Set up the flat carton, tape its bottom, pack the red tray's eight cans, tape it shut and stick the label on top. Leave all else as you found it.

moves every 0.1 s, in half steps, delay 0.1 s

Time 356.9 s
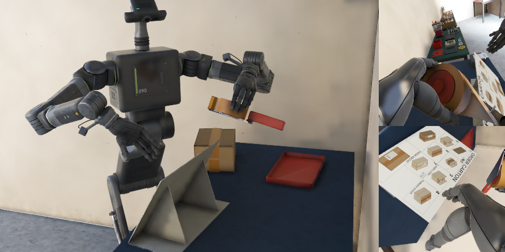C517 R455628580545563437555536575096t515487623i521605624m504607626r487607622l472604602e364607634 L537605636463590478500524597096t515514622i522390621m505395626r488400622l472400604e576602737

R450524488448482541500 L561528513522460484500
R451518491450482542500 L558530514522460484500
R452512494450482542500 L559528512522460484500
R452506494451480543500 L559528512521462486500
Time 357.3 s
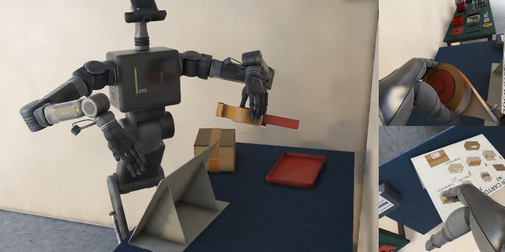C517 R445633576538549421531574560096t515487623i521605624m504607626r487607622l472604602e358605637 L550611639478596484475510596096t517513622i521390621m505395626r488400622l472400604e577599739

R454500494453480544500 L559532512521462486500
R455496495456480543500 L557536511521464486500
R459494497462484539500 L552546508518468487500
R463494497467486535500 L546558506517472488500
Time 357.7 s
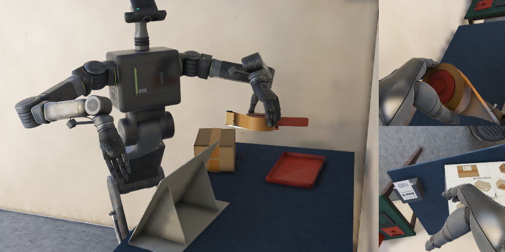C517 R436633575538533414499594535096t515487623i521605624m504607626r487607622l472604602e353603639 L562619641490599494451500587096t517513622i521389621m505395626r488400622l472400604e577598737

R472494497473488527500 L539574502513476491500t496482502i500528506m500519501
R478496500480490521500 L532586498510482494500e494522495
R484496501487494513500 L525604495504488496500e493530501
R490498502492498507500 L520616492502494496500e490536502
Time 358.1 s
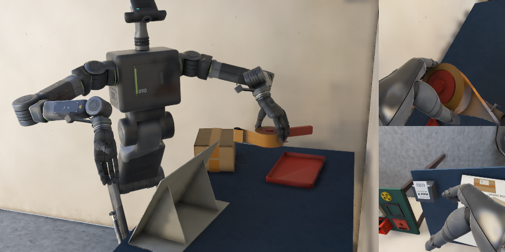C517 R431632574539525412479596518096t515487623i521605624m504607626r487607622l472604602e350601641 L570635641495600501438496579096t517514622i522390621m505395625r489400622l472400604e576601736

L514626489
R499498502 L513630488
L511632488
L508624488
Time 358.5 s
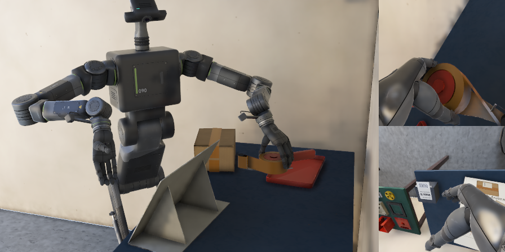C517 R430632574539524411477596516096t515487623i521605624m504607626r487607622l472604602e349601642 L573661639496600502437496578096t517514622i522390621m505394626r489400622l472400604e573610736

L505584494
L501534498
hold
hold
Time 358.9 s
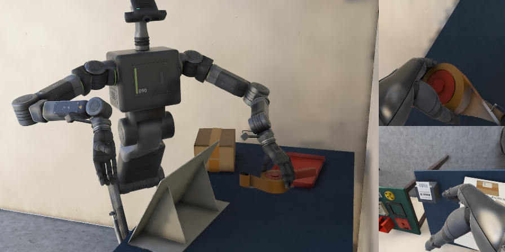C517 R430632574539524411478596516096t515487623i521605624m504607626r487607622l472604602e349601642 L574676637496600502437496578096t517514622i522390621m505394626r489400622l472400604e570617734

hold
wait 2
R498498499 L502492501
hold
L500492500
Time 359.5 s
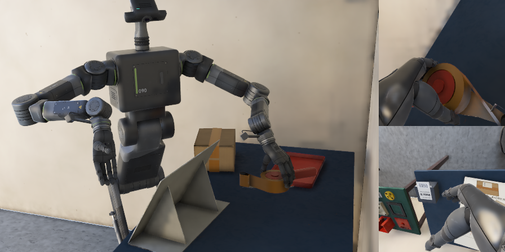C517 R430632574539524411478596516096t515487623i521605624m504607626r487607622l472604602e349601642 L574676637496600502437496578096t517514622i522390621m505394626r489400622l472400604e570617734

hold
R499498502 L499494502
Lt495481502r501504501
L501516503
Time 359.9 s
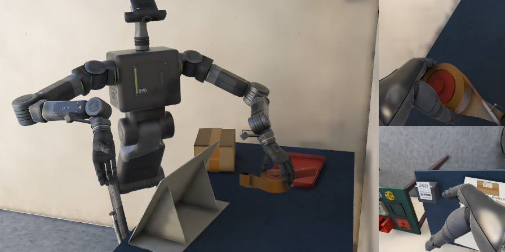C517 R430632573539524411478596516096t515487623i521605624m504607626r487607622l472604602e349601642 L575676637496600502437496578096t517514622i522390621m505394626r489400622l472400604e570617734

L498562504501498498500
L497590505501496498500e479532487
L497582505500496500500
L499558502
